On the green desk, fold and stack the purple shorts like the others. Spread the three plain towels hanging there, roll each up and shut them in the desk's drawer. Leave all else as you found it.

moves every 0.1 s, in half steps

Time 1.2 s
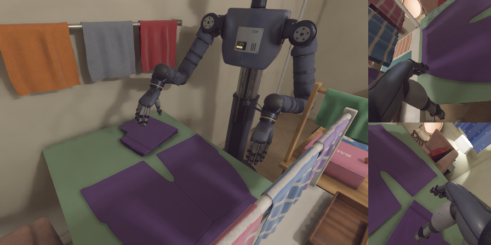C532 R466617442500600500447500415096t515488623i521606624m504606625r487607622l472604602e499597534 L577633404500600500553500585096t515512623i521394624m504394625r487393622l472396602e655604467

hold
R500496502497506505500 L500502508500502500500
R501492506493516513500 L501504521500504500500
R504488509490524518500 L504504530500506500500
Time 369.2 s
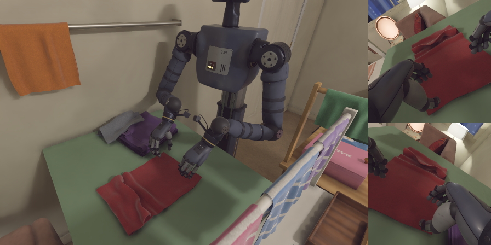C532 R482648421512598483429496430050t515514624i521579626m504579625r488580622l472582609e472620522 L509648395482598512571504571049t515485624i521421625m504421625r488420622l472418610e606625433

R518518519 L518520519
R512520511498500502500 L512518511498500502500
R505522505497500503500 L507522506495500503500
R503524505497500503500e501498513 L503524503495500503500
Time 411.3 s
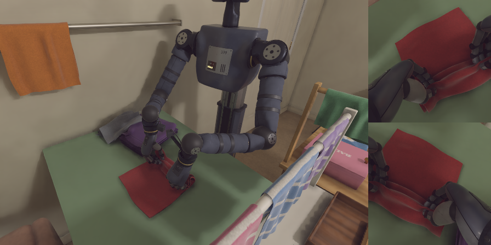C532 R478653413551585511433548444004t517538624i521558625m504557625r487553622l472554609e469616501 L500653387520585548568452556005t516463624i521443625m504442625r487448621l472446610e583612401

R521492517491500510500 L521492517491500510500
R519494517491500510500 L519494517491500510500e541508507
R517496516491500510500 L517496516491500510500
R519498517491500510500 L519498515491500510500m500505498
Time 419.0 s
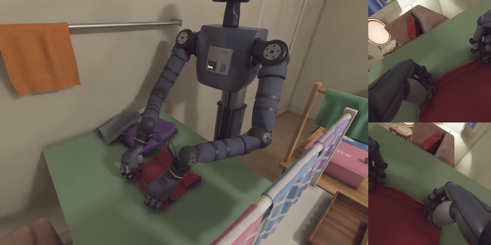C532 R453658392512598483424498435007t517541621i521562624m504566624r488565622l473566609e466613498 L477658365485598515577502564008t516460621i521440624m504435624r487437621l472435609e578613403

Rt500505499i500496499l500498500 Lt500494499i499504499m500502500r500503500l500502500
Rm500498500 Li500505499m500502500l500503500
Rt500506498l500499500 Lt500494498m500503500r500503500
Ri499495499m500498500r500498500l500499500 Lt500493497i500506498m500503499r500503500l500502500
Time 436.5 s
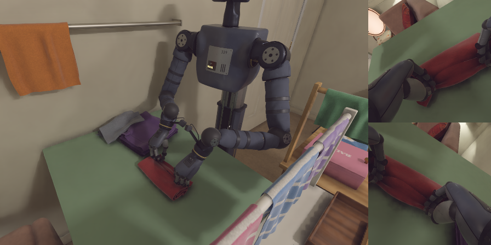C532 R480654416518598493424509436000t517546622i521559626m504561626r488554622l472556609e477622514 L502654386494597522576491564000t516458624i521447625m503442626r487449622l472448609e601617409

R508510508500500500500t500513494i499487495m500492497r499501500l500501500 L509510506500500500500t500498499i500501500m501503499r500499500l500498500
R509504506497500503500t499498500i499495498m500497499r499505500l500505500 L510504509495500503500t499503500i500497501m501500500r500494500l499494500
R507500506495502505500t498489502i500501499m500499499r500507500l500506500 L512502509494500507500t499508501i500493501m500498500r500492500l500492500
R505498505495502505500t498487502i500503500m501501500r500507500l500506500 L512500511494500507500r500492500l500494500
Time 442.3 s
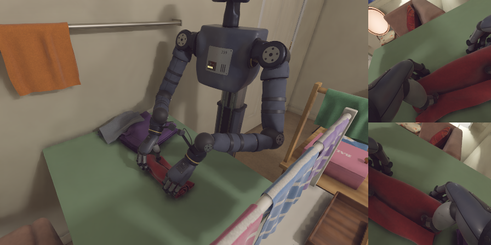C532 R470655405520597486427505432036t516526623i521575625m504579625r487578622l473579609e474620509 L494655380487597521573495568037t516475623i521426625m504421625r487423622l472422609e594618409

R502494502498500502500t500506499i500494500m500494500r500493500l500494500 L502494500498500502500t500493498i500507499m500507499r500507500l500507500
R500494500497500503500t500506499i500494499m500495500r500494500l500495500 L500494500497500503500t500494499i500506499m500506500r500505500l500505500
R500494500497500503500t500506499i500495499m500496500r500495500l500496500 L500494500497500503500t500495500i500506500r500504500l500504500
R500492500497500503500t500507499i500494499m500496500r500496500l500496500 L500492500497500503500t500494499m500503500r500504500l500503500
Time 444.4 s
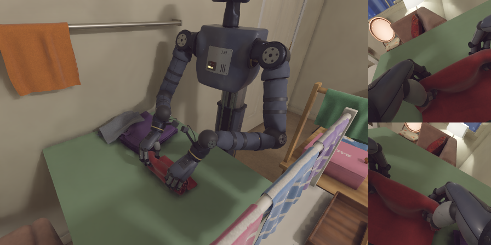C532 R471651405515597480427497432015t516534623i521564625m504564625r487560622l472561609e474620512 L494651380481597516573504568017t516468623i521436625m504436625r487439622l473439609e598619411

R500490500t500510497e492496498 L500490500
R498472500e489494493 L498472498i500508498m501504499r500502499
R495460497e488492489 L495460495l500501500
R493458494i500493498 L493458494i500509498r500502499
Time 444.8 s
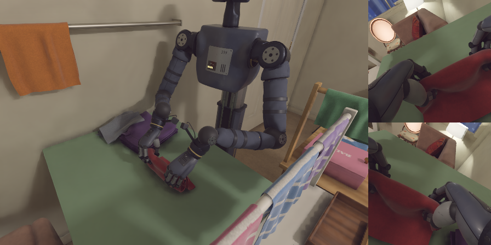C532 R470646405514597480427497432015t516534623i521564625m504564625r487560622l472561609e473619510 L493646380481597515573504568016t517467623i521436625m504436625r487439622l473439609e597618409

R490460491500500502500 L490460491498500502500
R488462489497500505500 L487462487495500503500r500503499
R483464484494500507500 L485464484495500505500t500488497
R480466481492500506500 L480464481494500507500m500504499l500501500
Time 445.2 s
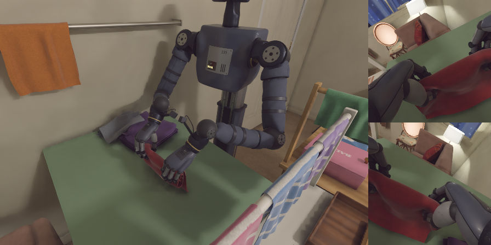C532 R467637402511597478427493432015t517534623i521564625m504564625r487560622l472561609e470618507 L490637377479597513573507568016t517468623i521436626m504436625r487440622l473440609e594616406

R474466478492500506500 L475466476494500507500
R469468472494500507500 L471468473494500507500i499509497
R476476478497500505500 L476478478495500505500
R488488489 L488488489
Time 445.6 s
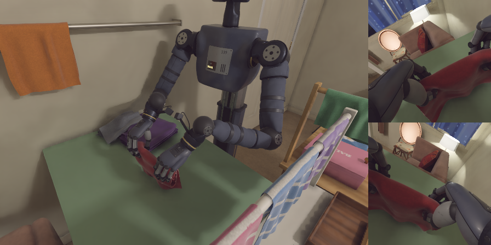C532 R461631397507596474428487432014t517534623i521564625m504564625r487560622l472561609e468615503 L484631372474596509573513567016t517467623i521436626m504437626r487440622l472441609e589614403

Lm500504498r500503500
hold
R502500502 L502500500
hold
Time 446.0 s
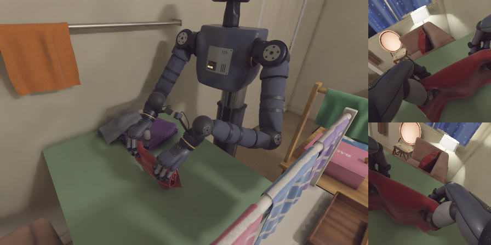C532 R461631397507596473428486432014t517534623i521564625m504564625r487560622l472561609e468615502 L484630372474596509573513567015t517467624i521437626m504437625r487441623l472441609e588614403

hold
L502502498
hold
hold
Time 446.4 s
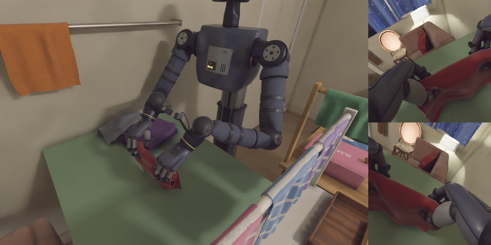C532 R461631397507596473428486432014t517534623i521564625m504564625r487560622l472561609e468615502 L484631372474596509573513567015t517467624i521437626m504437625r487441623l472441609e589614403

hold
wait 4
R500502502 L502500500
R505512505503500495500 L505510505505500495500
R512522511509500488500 L512522511510500490500
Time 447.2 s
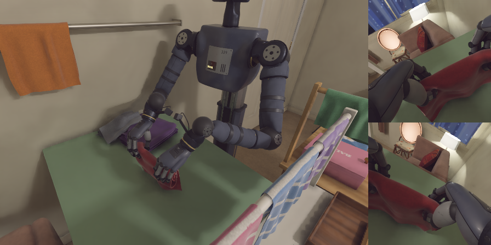C532 R462633397510596475427490432014t517534623i521564625m504564625r487560622l472561609e468616503 L485632372477597512573510568015t517467624i521437626m504437625r487441623l472441609e588614403

R513526513513500487500 L513528513511500488500
R515528516513500487500 L515528514511500486500
R517528516513500487500m501497499r500498499 L517528516514500485500
R518530519514500485500e500500500 L519528517514500485500
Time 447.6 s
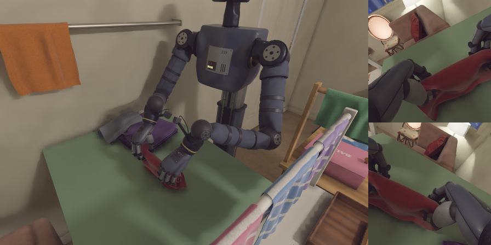C532 R466639401520597485427505432014t517534623i521563625m504564625r487560622l472561609e470616502 L489639376487597521573495568015t517467624i521437625m504437625r487441623l472441609e588614403

R520530519514500485500 L521528517514500485500
R520530521516500485500 L522530519514500485500
R520526519516500485500 L520528519514500485500
R518524519514500485500 L519526517516500485500
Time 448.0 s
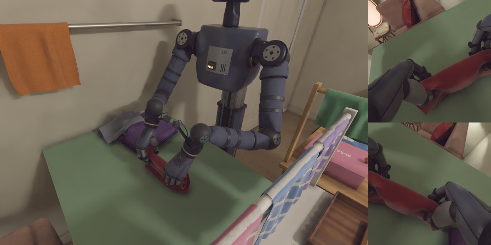C532 R471645406531595496428521433014t517534624i521563625m504563624r487559622l472561609e470617502 L494645381498595531572479566015t517468624i521437625m504438625r487441622l472441609e588615404

R517522516514500483500 L517520516516500483500
R515518516516500483500 L517518516514500483500
R511516513516500483500 L514516511514500483500i500508498
R508514508516500485500e489490487 L509516506516500483500
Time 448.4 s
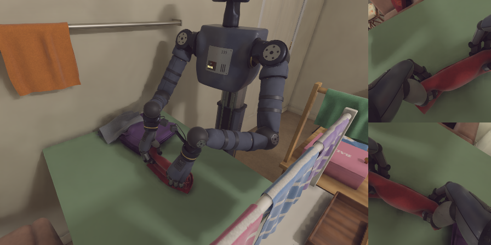C532 R475649409543590507432538437014t516534624i521563624m504563624r487559622l472561609e472617501 L498649384510590542568463563015t517468624i521438625m504438624r487442622l472441609e586614403

R500514500514500485500t500511497m500497500e477484483 L502514500514500485500
R493514496513500487500e478482479 L495512495513500487500t500487496m500503499l500501500
R488512491513500487500i499494499e482480473 L488512489513500487500
R485510486511500488500t500512496i499493499l501499500e484480472 L485510484511500488500
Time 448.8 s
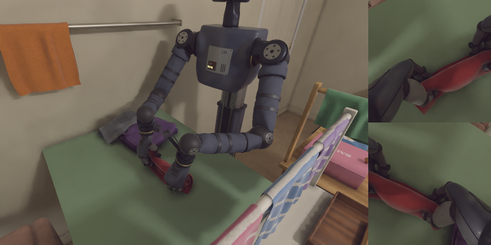C532 R473652408552584516437551441014t516534624i521562625m504562625r487559622l472561609e467613496 L497652383519584551564450558015t517468624i521438625m504438624r487442622l472441609e579611401

R488506489506500493500m500497499r500498500e490486481 L490506490506500493500
Rt500513496i500493498l500498500
Ri500493498m500497499r500498500
R502498502500500500500
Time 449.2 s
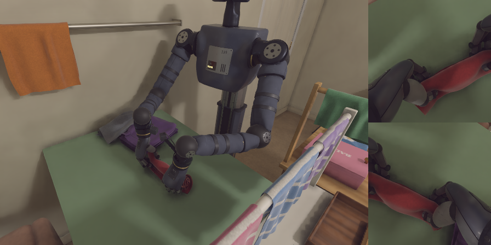C532 R473652407554582517438553442013t516533624i521561625m504562625r487558622l472559609e466611494 L496652382521583552563448558015t517468624i521439625m504439624r487442622l472442609e575610400

R500500502
Rm500497499
hold
R498500502
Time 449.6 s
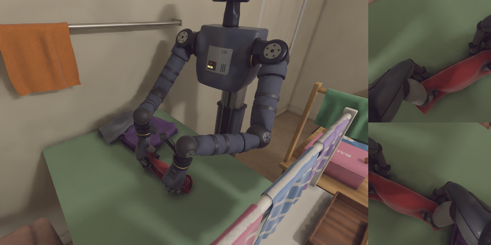C532 R473653407554582517438553442013t516533624i521561625m504561625r487558622l472559609e466611494 L496652382521583552563448558015t517468624i521439625m504439624r487442622l472442609e575610400

hold
hold
R497500497497500503500 L497500495497500503500
R493500494492500508500 L495498493492500506500
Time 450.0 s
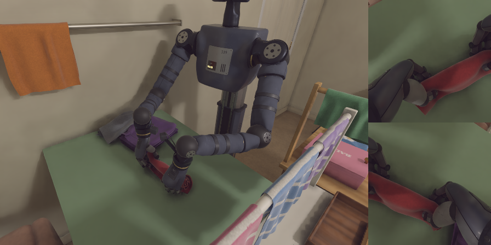C532 R472653407552584515437550441013t516533624i521562625m504561625r487558622l472559609e466611494 L495652382519584551564450559015t517468624i521438625m504439624r487442622l472442609e576610400

R493500494491500510500t500510497i500495499m500498500r500501500l500501500 L494498492492500508500t499490497i500505499m500502500r500500499l500498500
R491498494491500510500t499500499i500501500m500502500r500505500l500506500 L493500494491500510500t498499500i500499500m500497501r500494499l500493500
R491498494490500510500t499493500i500505500m500506500r500509500l499510500 L494500492490500510500t498505500i500495500m500494501r501491499l500490500
R491500494490500510500t499495500i500503500m500504500r500507500l500508500 L494498492490500510500t498504500m500496500
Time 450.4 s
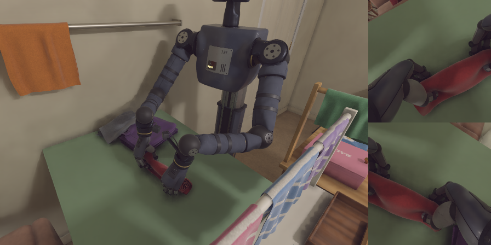C532 R470653405546589509433541438022t516528624i521566625m504566625r487565622l472566609e466612496 L493652380513589545567459562024t516473625i521433626m504434626r488435621l472433610e578611401

R494500492491500510500t499490500i500508500m500509500r500510500l501510500 L492500492491500510500t498509500i500492500m500491500r500490500l500491500
R494500492491500510500t499494500i500505500m500504500r500504500l501505500 L492500492491500510500t498504500i500496500m500495500r500496500l500496500
R492502492490500510500t499490500i500509500m500506500r500507500l501507500 L492500492490500510500t499509499i500492499m500493499r500494500l500493500
R490502491490500510500t500496500i500503500r500503500l500504500 L492500492490500510500t500504500i500497500m500498500r500498500l500496500
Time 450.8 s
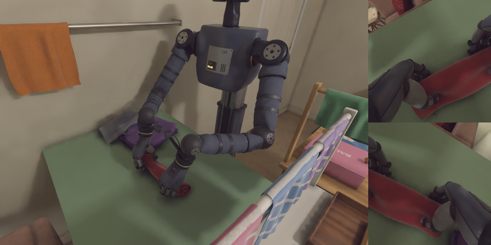C532 R468653403538592503430531435040t514519624i521574626m504572625r487573622l473575609e466613498 L491653378506592538570469565040t514481624i521426625m504426625r488427621l472426610e580612402

R490500491490500510500t500496500i500504500m500505500r500506500l500506500 L490502491491500510500t500504500i500496500m500496500r500495500l500494500e513502499
R492500490490500510500i500502500m500504500 L490502491491500510500t501503500i500497500m500496500r500494500l500494500
R494500492492500508500t500497500i500504500m500504500r500505500l500504500 L491500494491500510500i500497500m500496500
R495500495491500510500m500503500 L495500497491500510500
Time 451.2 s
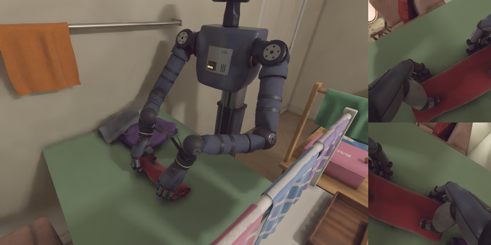C532 R465653401531595496429521433047t515515624i521578626m504578625r487578622l472580609e466613500 L489653376499595532572479566048t515485624i521422625m504422625r488421621l472419610e583613402

R497496497489500512500 L497496497489498512500t500501500
R500490500487500511500l500501500 L500490500487498513500i500499500m500499500
R500480502487500511500t501500500 L502480500487500513500
R500472500489502514500 L500472500489500514500
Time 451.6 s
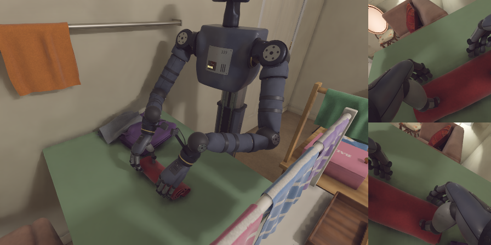C532 R465650401522597487427508432049t515514624i521579626m504579625r487579622l472581609e466615503 L489650375489597523573492568050t515485624i521421625m504421625r488421621l472419610e587615404

R502466500489502514500 L500466500489500512500
R502464500489500512500 L502464502489500512500
R502476502 L502476502
R502492502498500502500
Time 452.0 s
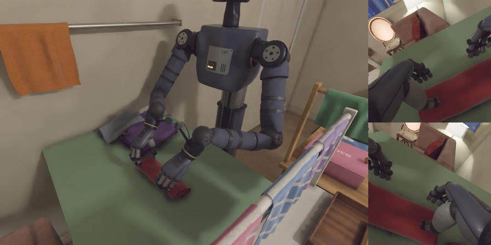C532 R465644401515597481427498432049t515514624i521579626m504579625r487579622l472581609e466615505 L489644375482597517573502568050t515485624i521421625m504421625r488421621l472419610e591616405

L498500500500500500500
R498502500
R498500502 L500500500t500503500i500497500m500497500r500497500l500497500
R488488509499502504500 L503498505498500498500
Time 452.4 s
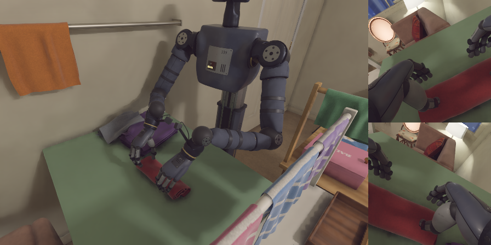C532 R464644401515597481426498432049t515514624i521579626m504579625r487579622l472581609e466615506 L488644375483597517573501568052t515487624i521419625m504419625r488419621l472417610e591616405

R478476517496504509500 L504496509497500495500t500504500i500497500m500497500r500496500l500496500
R472472522495504511500e481492522 L503496513497498495500t500504500i500497500m500497500r500496500l500496500
R470474522496504509500 L501496515497498495500i500497500m500497500r500496500
R471476520494504509500 L498496516497498495500t500504500i500495500m500495500r500496500l501497499
